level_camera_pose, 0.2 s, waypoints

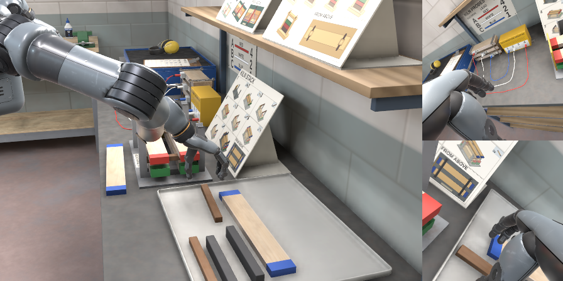R -19 549 1172, 0 100 -1, 98 0 22, 70, tips 17 4 123, 27 90 125, 6 90 125, -16 90 121. L -587 288 1636, 0 100 0, -67 0 -74, 96, tips 17 13 122, 29 -106 123, 6 -107 125, -18 -107 121. Camera 625, 0 36 93, 100 0 0
R495637543500600499598500522070t500500500i500500500m500500500r500500500 L353572659500600500433500426096t500500500i500500500m500500500r500500500

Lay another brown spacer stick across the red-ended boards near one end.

R496642539500600499598500522070
